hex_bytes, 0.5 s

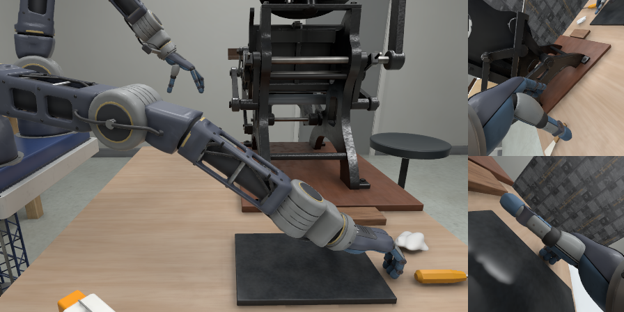R 268 380 494, 34 94 7, 94 -35 1, 31, tips 102 13 40, 18 57 105, 3 57 106, -11 57 102. L -156 105 1018, 0 100 0, -100 0 -1, 81, tips 13 10 103, 18 -89 104, 3 -89 105, -11 -90 102. Camera 387, 0 31 95, 100 0 0

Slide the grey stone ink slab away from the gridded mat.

80A74B7D180280B8049C88008008008008008008017EC7E3800800800800800800800800800000800800800800800800800800800800800800
